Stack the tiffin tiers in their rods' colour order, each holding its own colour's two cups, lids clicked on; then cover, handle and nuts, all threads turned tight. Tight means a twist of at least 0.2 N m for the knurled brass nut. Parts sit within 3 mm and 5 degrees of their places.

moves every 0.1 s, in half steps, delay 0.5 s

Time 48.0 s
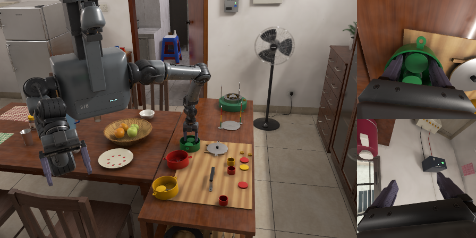C528 R424636418536562430589500546094e381678499 L510780699500600500597500477064e524648659

L519474469500506500500
L536490442500510500500
L550502420500512500500
L556506409500514500500
L557506408500516500500
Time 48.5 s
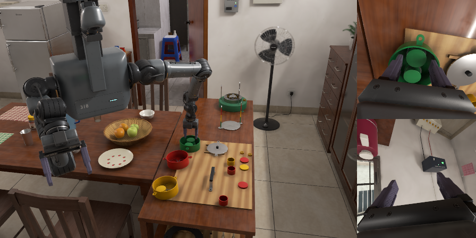C528 R424636418536562430589500546094e381678499 L510772699500600500597500477064e525642659

L560506407500516500500
L562506406500516500500
L560506405500516500500
L559506406500516500500
L560506407500516500500
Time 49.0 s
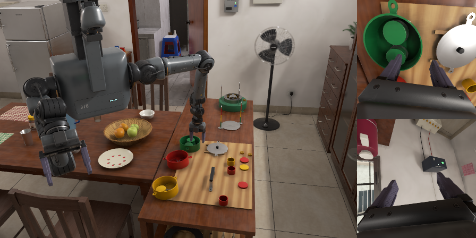C528 R424636418536562430589500546094e380678499 L522771680500600500594500467068e528630657

L560506405500516500500
L560506405500516500500
L559506406500516500500
L559506406500516500500
L559506406500516500500
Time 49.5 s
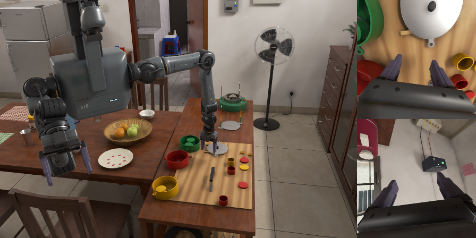C528 R424636418536562430589500546094e380678499 L538773654500600500588500452068e529627655

L559506406500516500500
L559506406500516500500
L559506406500516500500
L560506407500516500500e508554435
L560506407501516498500
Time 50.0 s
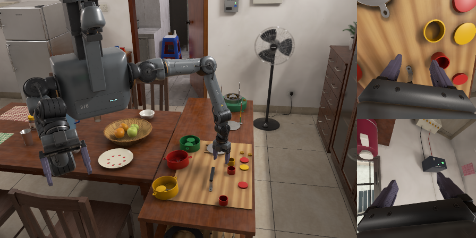C528 R424636418536562430589500546094e380678499 L555774628500600500580500439068e530635651

L555504414501514498500
L539506434500510500500
L525504459500508500500
L514502483
hold
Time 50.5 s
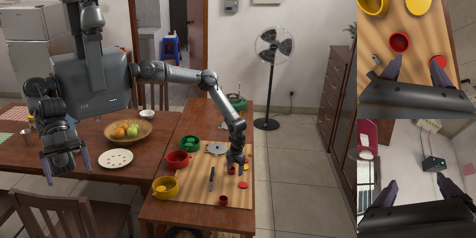C528 R424636418536562430589500546094e380678499 L571776603499600500569500428068e532650639

hold
hold
L499522502
L499544502498500499500
L497548500
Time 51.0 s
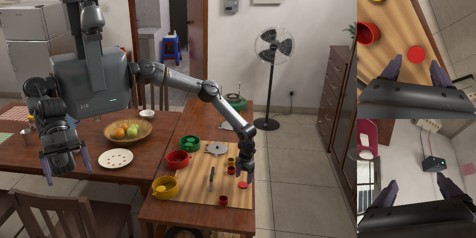C528 R424636418536562430589500546094e380678499 L579777589499600500564501423068e533659623

L499536502500500500460
L502522501501500498460
L502512501501500498460
L502506501500500500460
L500502500500500500460
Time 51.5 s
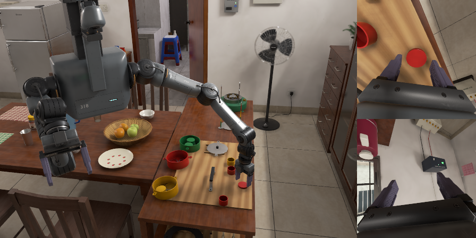C528 R424636418536562430589500546094e380678499 L578783590500600500564500423068e531663620

L500502500500500500490
L498502499500500500490
L498502499500500500490
hold
hold
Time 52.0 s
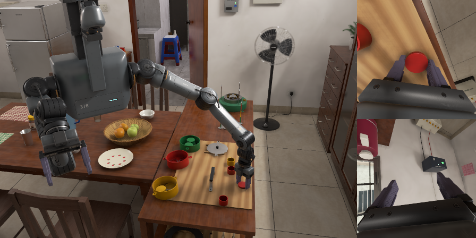C528 R424636418536562430589500546094e380678499 L579787590500600500564500423052e529667616

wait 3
L498480499
L495458496
L485456483500504500500
L467468464500508500500
L446472439500514500500
L435472428500516500500
L430472421500518500500
L430470421500518503500
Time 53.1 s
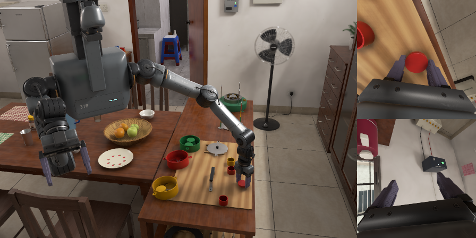C528 R424636418536562430589500546094e380678499 L578783590500600500564500423052e531664620

L430472421500516503500
L434474425500516500500e504498470
L448486443500514500500
L467500464500508500500
L484514482
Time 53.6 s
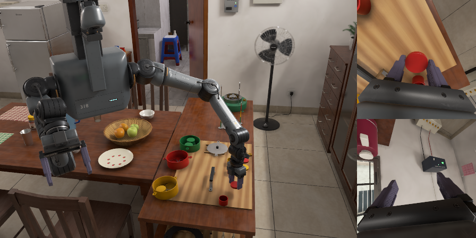C528 R424636418536562430589500546094e380678499 L564774574501600500553500415052e533658623

L495520493
L500514500
hold
L502500501
L500500500
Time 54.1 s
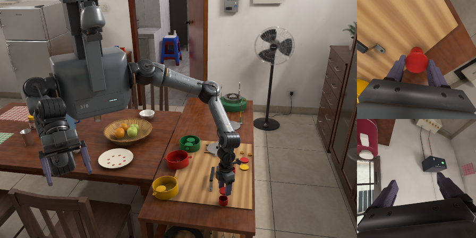C528 R424636418536562430589500546094e380678499 L549769557500600500542500409052e533659616

L500502500
L499516502
L499530502
L499532502
L500526500
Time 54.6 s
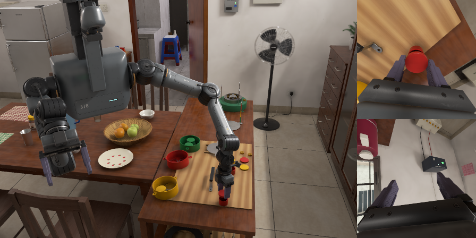C528 R424636418536562430589500546094e380678499 L548772556500600500542500409052e533661615

L502520501
L500518500
L500518500
L500518500
hold
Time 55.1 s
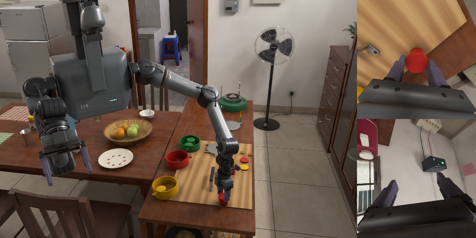C528 R424636418536562430589500546094e380678499 L548778556500600500542500409052e531663613

L499518502
hold
hold
L499498502
L500478500
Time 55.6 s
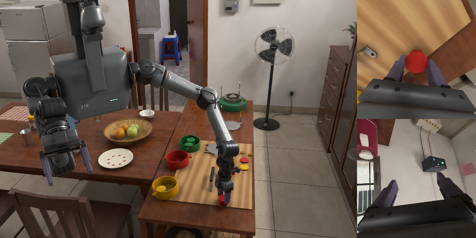C528 R424636418536562430589500546094e380678499 L548781556500600500542500409052e530665612

L501448498
L504428498
L502438501
L499460502
L498480499
hold
L500500500
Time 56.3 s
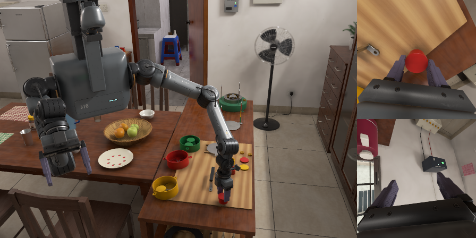C528 R424636418536562430589500546094e381678499 L548775556501600500542500409052e532662614

hold
hold
hold
hold
B499501500
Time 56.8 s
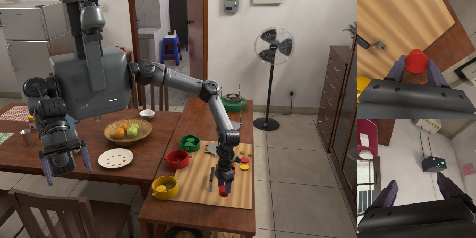C528 R424636418536562430589500546094e381678499 L548766556500600500542500409052e534658617

B497502499
B496503498
B495503498
B494504498
B493505498
B493506498
B492506498
B492506497
B492505497
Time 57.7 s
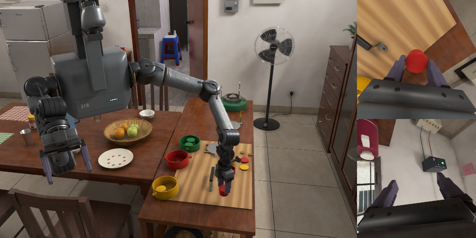C528 R423636420536562430589500546094e380678501 L548766558500600500541500409052e534658619

B492505497
B492505497
B493505498
B494505498
B495504498
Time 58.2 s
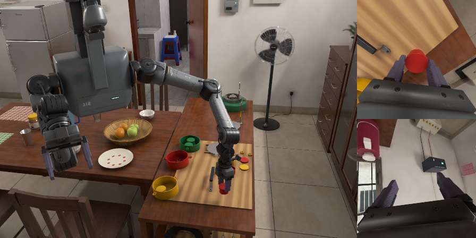C528 R422636425535562430589500545094e380678506 L549766561500600500541500409052e535658623

B496503498
B497502499
B498502500
hold
B499501500
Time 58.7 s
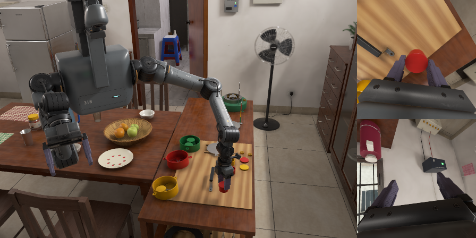C528 R421636429535562430590500544094e380678511 L549766565500600500540500408052e536658626

B498501499
B496502498
B495503498
B495504498
B494505498
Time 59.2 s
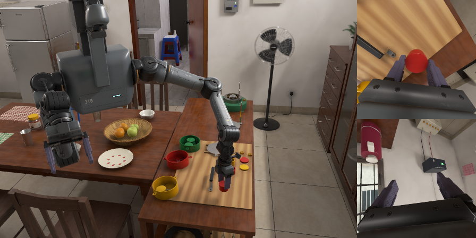C528 R421636431534562430590500544094e380678513 L549766566500600500540500408052e536658628

B493505498
B492505498
B492506497
B492506497
B492506497
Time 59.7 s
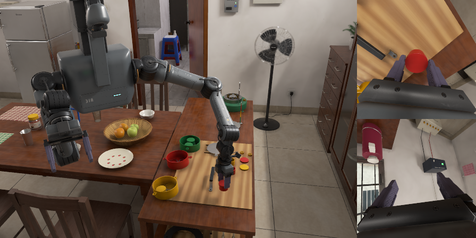C528 R420636433534562429590500544094e380678515 L549766568500600500539500408052e537658629

B492506497
B492505498
B493505498
B494504498
B495503498
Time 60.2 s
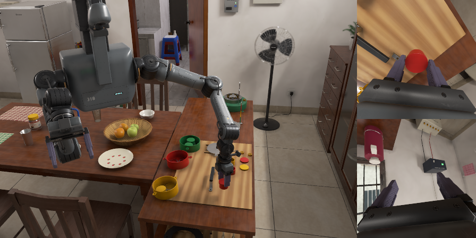C528 R420636438533562429590500543094e380678520 L550766571500600500538500408052e538658633

B496503499
hold
B499501500
hold
B499501499
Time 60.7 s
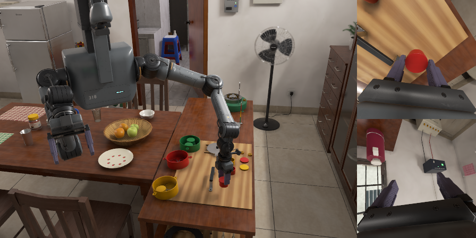C528 R419636443533562429591500542094e380678525 L550766575500600500537500407052e539658636

B497502499
B496503498
B495504498
B494504498
B493505498
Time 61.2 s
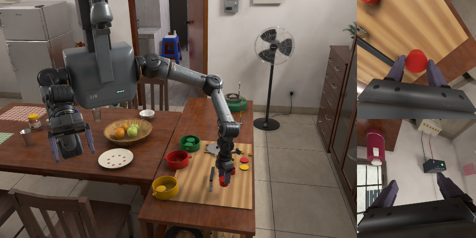C528 R419636444532562429591500542094e380678527 L550766576500600500537500407052e539658638

B492505498
B492506497
B492506497
B492506497
B492506497
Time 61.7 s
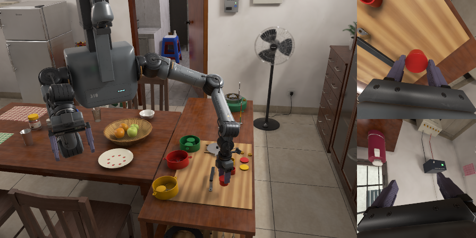C528 R418636447532562428591500541094e380678530 L551766578500600500536500407052e540658639

B492505497
B493505498
B494504498
B495504498
B495503499
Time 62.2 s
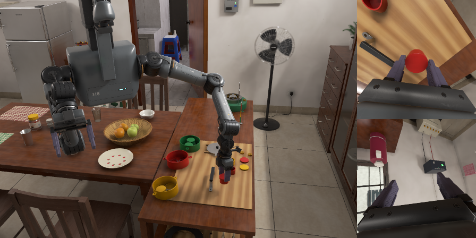C528 R418636452531562428592500540094e380678535 L551766581500600500536500407052e541658643

B497502499
B498501499
hold
B499501500
B498502500
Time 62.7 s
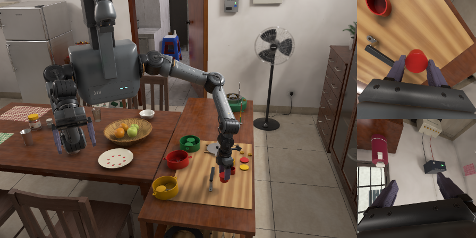C528 R417636456531562428592500539094e380678540 L552766584500600500535500406052e542658646

B497503499
B496503498
B494504498
B493505498
B493505498
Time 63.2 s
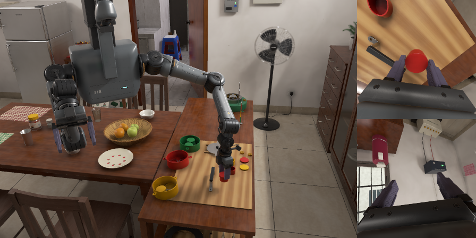C528 R417636457530562428592500539094e380678541 L552766585500600500534500406052e542658647

B492505497
B492506497
B492506497
B492506498
B492505498
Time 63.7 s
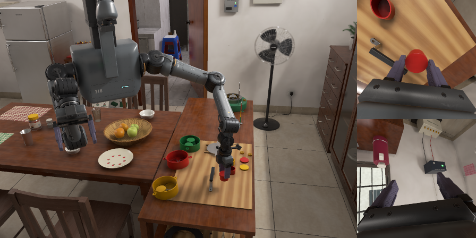C528 R416636460530562428592500539094e380678545 L552766588500600500534500406052e543658650

B493505497
B493505497
B494504498
B495503499
B497503499
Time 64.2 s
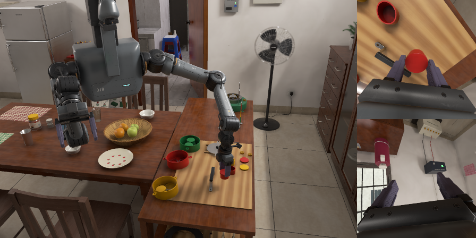C528 R416636465529562427593500538094e381678550 L553766591500600500533500406052e545658654

B498502499
hold
B499500500
B498501500
B497502499
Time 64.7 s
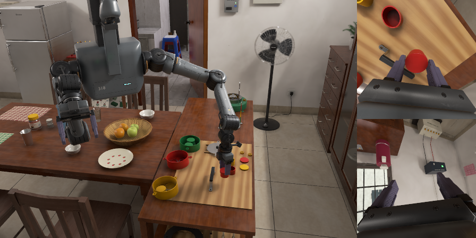C528 R415636470529562427593500537094e381678554 L554766595500600500532500405052e546658657

B496503498
B495504498
B494505498
B493505498
B492505498
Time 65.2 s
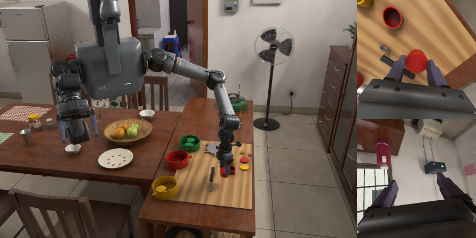C528 R415636470529562427593500537094e381678556 L554766595500600500532500405052e546658657

B492505497
B492506497
B492506497
B492506497
B492506497
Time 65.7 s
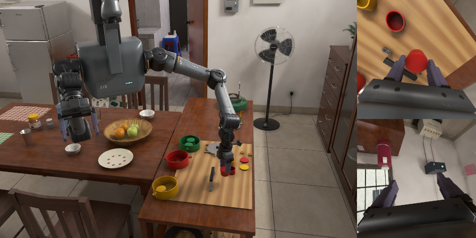C528 R415636474528562427593500536094e381678559 L554766598500600500531500405052e547658660

B493505498
B494504498
B495504498
B496503499
B497502499
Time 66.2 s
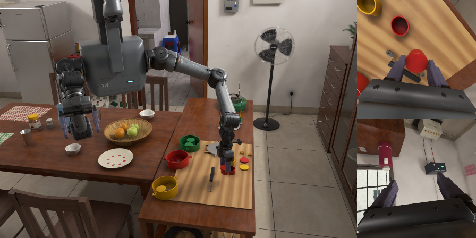C528 R414636479527562427594500535094e382678565 L555766601500600500530500405052e548658664

B498501499
hold
B499501500
B498502500
B496503499
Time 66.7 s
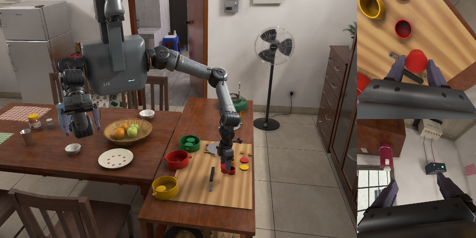C528 R414636483527562426594500534094e382678569 L556766604500600500530500404052e549658666

B495503498
B494504498
B493505498
B492506497
B492506497
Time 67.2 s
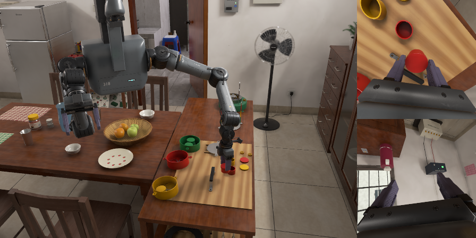C528 R414636484527562426594500534094e382678570 L556766605500600500529500404052e550658667

B492506497
B492506497
B492505498
B493505498
B494504498
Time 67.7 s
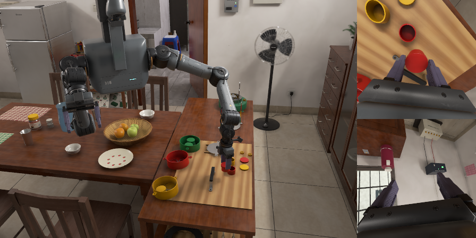C528 R414636488526562426594500533094e382678574 L557766608500600500529500404052e551658670

B495504498
B496503499
hold
B499500499
hold
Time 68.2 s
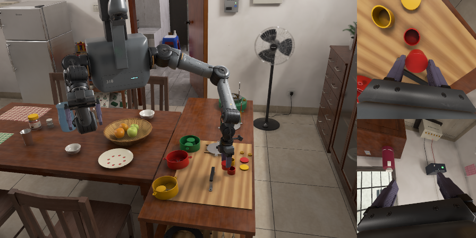C528 R413636493525562426595500532094e383678580 L557766611500600500528500404052e552658674

hold
hold
hold
hold
L493482502
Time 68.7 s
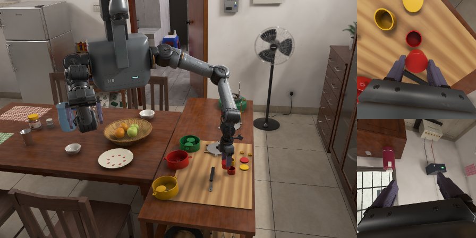C528 R413636495525562426595500532094e383678582 L558766613500600500527500404052e553658675

L484466508500502500500
L460472519501508498500
L432488531500512497500
L413496539500514497500
L408498542500516497500
